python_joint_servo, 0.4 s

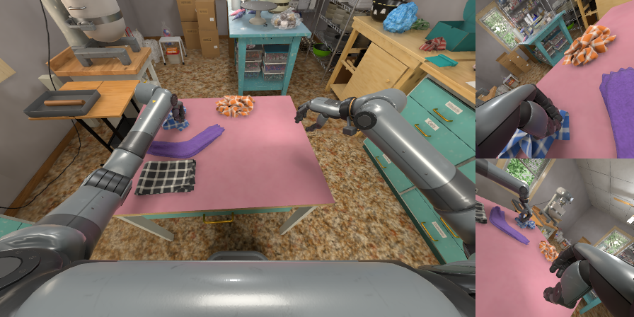R joints 9 64 -6 124 74 -52 -5, 562 -243 305, 23 19 -96, 73 62 30, 30, tips 17 24 124, 26 70 125, 6 70 125, -15 70 121. L joints 41 29 -18 68 35 -65 6, 733 281 176, -3 0 -100, -98 17 3, 0, tips 16 -42 123, 24 -52 125, 6 -52 124, -13 -52 121. Torso joints 640. Base. Head 0 54. Camera 123 0 700, 58 0 -81, 0 -100 0
right.servo_j([0.150, 1.115, -0.096, 2.156, 1.283, -0.916, -0.083])
right.gripper.move(0.030)
right.move_thumb(0.017, 0.024, 0.124)
right.move_index(0.026, 0.070, 0.125)
right.move_middle(0.006, 0.070, 0.125)
right.move_ring(-0.015, 0.070, 0.121)
left.servo_j([0.711, 0.511, -0.311, 1.184, 0.612, -1.141, 0.107])
left.gripper.move(0.000)
left.move_thumb(0.016, -0.042, 0.123)
left.move_index(0.024, -0.052, 0.125)
left.move_middle(0.006, -0.052, 0.124)
left.move_ring(-0.013, -0.052, 0.121)
torso.move(0.640)
base.move(0.000, 0.000, 0.000)
head.move(-0.001, 0.950)

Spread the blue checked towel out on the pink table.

right.move_thumb(0.017, 0.024, 0.123)
left.servo_j([0.692, 0.495, -0.310, 1.198, 0.501, -1.133, 0.259])
left.gripper.move(0.008)
left.move_thumb(0.016, -0.034, 0.122)
left.move_index(0.024, -0.059, 0.125)
left.move_middle(0.006, -0.058, 0.125)
left.move_ring(-0.013, -0.057, 0.121)
